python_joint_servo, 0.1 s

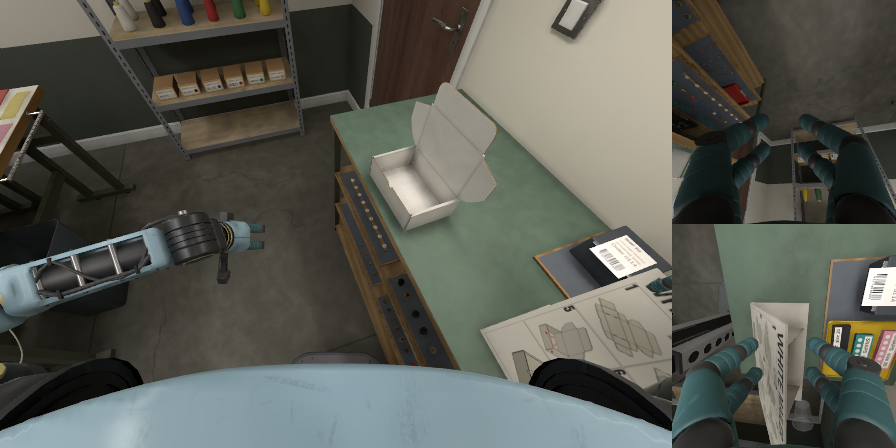R joints 71 130 -63 124 114 -95 69, 219 -478 1124, -4 13 -99, 31 -94 -13, 50, tips 19 -34 131, 19 32 132, -19 33 131, -19 -33 131. L joints 34 69 -64 136 30 -72 -22, 413 217 929, 50 -2 -86, 4 100 0, 30, tips 18 23 131, 19 -23 131, -19 -23 131, -19 23 131. Torso joints 769. Base. Head 0 58. Camera 120 -1 1455, 53 0 -85, 0 -100 0
right.servo_j([1.233, 2.271, -1.106, 2.160, 1.986, -1.662, 1.211])
right.gripper.move(0.050)
right.move_thumb(0.019, -0.034, 0.131)
right.move_index(0.019, 0.032, 0.132)
right.move_middle(-0.019, 0.033, 0.131)
right.move_ring(-0.019, -0.033, 0.131)
left.servo_j([0.591, 1.202, -1.110, 2.379, 0.521, -1.251, -0.383])
left.gripper.move(0.030)
left.move_thumb(0.018, 0.023, 0.131)
left.move_index(0.019, -0.023, 0.131)
left.move_middle(-0.019, -0.023, 0.131)
left.move_ring(-0.019, 0.023, 0.131)
torso.move(0.769)
base.move(0.000, 0.000, 0.000)
head.move(0.001, 1.013)

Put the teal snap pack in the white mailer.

right.servo_j([1.222, 2.244, -1.054, 2.030, 1.976, -1.733, 1.131])
right.gripper.move(0.057)
right.move_thumb(0.019, -0.037, 0.131)
right.move_index(0.019, 0.036, 0.131)
right.move_middle(-0.019, 0.036, 0.131)
right.move_ring(-0.019, -0.037, 0.131)
left.servo_j([0.592, 1.202, -1.109, 2.380, 0.522, -1.253, -0.383])
left.move_index(0.019, -0.023, 0.130)
head.move(0.002, 1.013)
